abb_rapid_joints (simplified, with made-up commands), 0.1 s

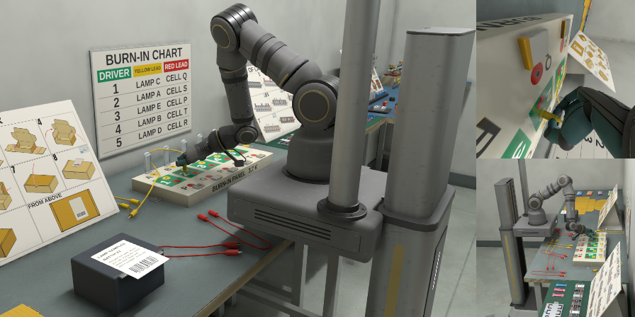R joints -5 51 -31 124 -50 -75 -41, 499 -70 53, 79 -20 -58, 27 96 3, 2, tips 14 28 91, 15 47 92, 5 38 52. Torso joints 584. Base. Camera -308 905 499, 51 -80 -32, -84 -54 2
MoveAbsJ [-5.4,51.3,-31.3,124.0,-50.4,-74.8,-40.7], v10, fine, tool0;
g_MoveTo 2.1;
Set_thumb [14.4,28.2,90.6];
Set_index [15.3,47.2,92.3];
Set_middle [5.1,38.4,52.1];
Set_torso [583.7];
Set_base [0.0,0.0,0.0];

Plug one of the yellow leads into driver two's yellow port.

MoveAbsJ [-5.4,51.3,-31.3,124.0,-50.4,-74.7,-40.6], v10, fine, tool0;
g_MoveTo 5.1;
Set_thumb [14.4,25.6,90.7];
Set_index [15.2,49.6,92.4];
Set_middle [5.1,38.5,52.0];
Set_base [0.2,0.1,0.0];
